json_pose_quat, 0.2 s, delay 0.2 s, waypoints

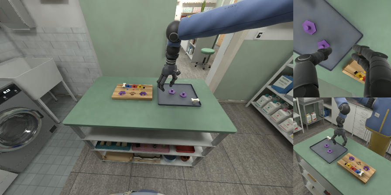R 764 -112 116, 1 1 -100, -56 83 1, 60, tips 0 -42 177, 15 40 178, -15 40 178. Base. Camera 140 1 556, 74 4 -67, 6 -100 0
{"arm": {"position": [0.764, -0.112, 0.116], "rotation": [0.004, -0.293, 0.956, 0.004], "gripper": 0.060, "thumb": [0.000, -0.042, 0.177], "index": [0.015, 0.040, 0.178], "middle": [-0.015, 0.040, 0.178]}, "base": [0.000, 0.000, 0.000]}

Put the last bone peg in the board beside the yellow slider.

{"arm": {"position": [0.724, -0.260, 0.115], "rotation": [0.004, -0.102, 0.995, 0.004], "middle": [-0.015, 0.041, 0.178]}}
